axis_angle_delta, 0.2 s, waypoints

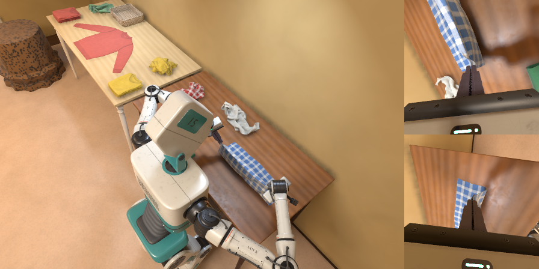R 470 -267 926, 40 18 -90, -92 3 -40, 2. L 466 147 926, 40 -20 -89, -85 29 -44, 2. Base. Camera -231 -515 2118, 41 49 -77, 79 -61 3

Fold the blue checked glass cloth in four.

right position: -2.3 -0.2 -2.2; rotation: -0.14 0.99 0.00 1.6; gripper: 0.0
left position: -2.2 0.0 -2.2; rotation: 0.02 1.00 -0.04 1.5; gripper: 0.1
base: 0.0 0.0 0.0
